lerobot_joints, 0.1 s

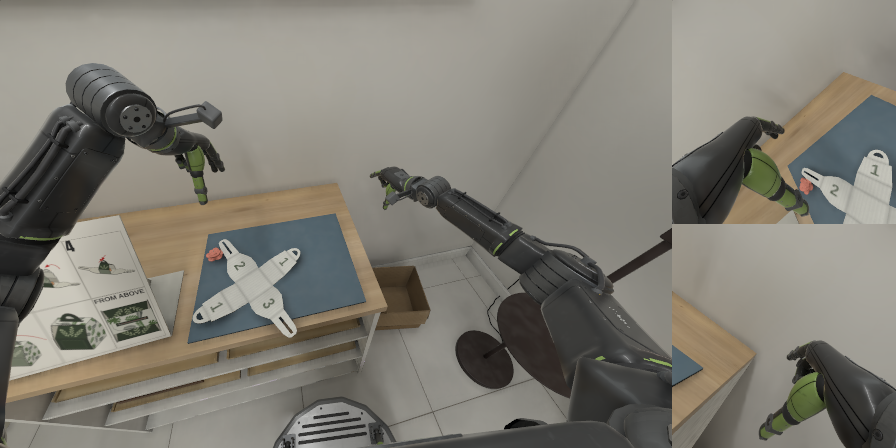R joints 57 39 -59 71 54 -23 15, 704 -215 110, 44 22 -87, 84 25 49, 72, tips 15 -12 123, 15 105 124, 6 44 75, -10 40 66, -21 39 59. L joints 74 42 -46 102 54 -99 42, 548 219 289, 0 0 -100, -100 0 0, 96, tips 15 12 123, 23 -106 124, 6 -106 125, -10 -40 67, -21 -39 60. Torso joints 455. Base. Camera 105 -9 586, 69 -7 -72, -10 -99 0
{"right_j1.pos": 56.6, "right_j2.pos": 39.1, "right_j3.pos": -58.6, "right_j4.pos": 71.2, "right_j5.pos": 53.6, "right_j6.pos": -23.5, "right_j7.pos": 15.0, "right_grip.pos": 75, "right_thumb_x.pos": 15.1, "right_thumb_y.pos": -12.3, "right_thumb_z.pos": 123.0, "right_index_x.pos": 15.1, "right_index_y.pos": 105.4, "right_index_z.pos": 123.7, "right_middle_x.pos": 5.8, "right_middle_y.pos": 44.0, "right_middle_z.pos": 74.9, "right_ring_x.pos": -10.0, "right_ring_y.pos": 40.1, "right_ring_z.pos": 66.0, "right_little_x.pos": -21.3, "right_little_y.pos": 38.7, "right_little_z.pos": 59.4, "left_j1.pos": 74.4, "left_j2.pos": 41.5, "left_j3.pos": -46.0, "left_j4.pos": 102.1, "left_j5.pos": 54.4, "left_j6.pos": -99.5, "left_j7.pos": 42.5, "left_grip.pos": 100, "left_thumb_x.pos": 15.1, "left_thumb_y.pos": 12.3, "left_thumb_z.pos": 123.0, "left_index_x.pos": 23.2, "left_index_y.pos": -105.5, "left_index_z.pos": 124.3, "left_middle_x.pos": 6.1, "left_middle_y.pos": -106.2, "left_middle_z.pos": 125.3, "left_ring_x.pos": -9.5, "left_ring_y.pos": -40.3, "left_ring_z.pos": 66.5, "left_little_x.pos": -21.1, "left_little_y.pos": -38.7, "left_little_z.pos": 59.9, "t1.pos": 455.2, "forward.pos": 0.0, "left.pos": 0.0, "turn_left.pos": 0.0}

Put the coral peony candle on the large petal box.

{"right_j1.pos": 58.4, "right_j2.pos": 37.8, "right_j3.pos": -57.3, "right_j4.pos": 68.4, "right_j5.pos": 63.8, "right_j6.pos": -33.5, "right_j7.pos": 20.1, "right_grip.pos": 75, "right_thumb_x.pos": 14.9, "right_thumb_y.pos": -12.0, "right_thumb_z.pos": 123.1, "right_index_x.pos": 15.4, "right_index_y.pos": 105.7, "right_index_z.pos": 124.2, "right_middle_x.pos": 6.0, "right_middle_y.pos": 44.1, "right_middle_z.pos": 74.8, "right_ring_x.pos": -10.1, "right_ring_y.pos": 40.2, "right_ring_z.pos": 66.0, "right_little_x.pos": -21.0, "right_little_y.pos": 38.6, "right_little_z.pos": 59.3, "left_j1.pos": 74.4, "left_j2.pos": 41.5, "left_j3.pos": -46.0, "left_j4.pos": 102.1, "left_j5.pos": 54.4, "left_j6.pos": -99.5, "left_j7.pos": 42.5, "left_grip.pos": 100, "left_thumb_x.pos": 15.0, "left_thumb_y.pos": 12.0, "left_thumb_z.pos": 123.1, "left_index_x.pos": 23.1, "left_index_y.pos": -105.6, "left_index_z.pos": 124.2, "left_middle_x.pos": 6.2, "left_middle_y.pos": -106.2, "left_middle_z.pos": 125.3, "left_ring_x.pos": -9.5, "left_ring_y.pos": -40.3, "left_ring_z.pos": 67.1, "left_little_x.pos": -21.3, "left_little_y.pos": -39.2, "left_little_z.pos": 60.0, "t1.pos": 455.2, "forward.pos": 0.0, "left.pos": -0.1, "turn_left.pos": 0.0}
